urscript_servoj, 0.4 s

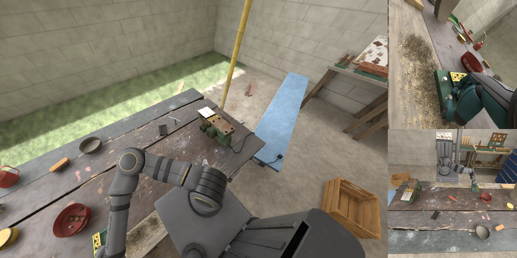R joints -29 80 66 115 -126 80 121, 155 419 820, 0 0 -100, 85 53 -1, 8, tips 15 24 90, 15 53 92, 5 36 59. Torso joints 592. Base. Head -38 52. Camera -2 113 1558, 49 -39 -78, -62 -78 0
servoj([-0.5053, 1.3999, 1.1495, 2.0043, -2.1924, 1.4046, 2.1136])
rq_move(229)
set_thumb([0.015, 0.024, 0.090])
set_index([0.015, 0.053, 0.092])
set_middle([0.005, 0.036, 0.059])
set_torso([0.592])
set_base([0.000, 0.000, 0.0000])
set_head([-0.6689, 0.8994])

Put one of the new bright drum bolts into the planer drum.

servoj([-0.5128, 1.4011, 1.1508, 1.9943, -2.1890, 1.4055, 2.1104])
rq_move(242)
set_thumb([0.015, 0.028, 0.090])
set_index([0.015, 0.050, 0.092])
set_middle([0.005, 0.036, 0.062])
set_head([-0.6675, 0.8993])
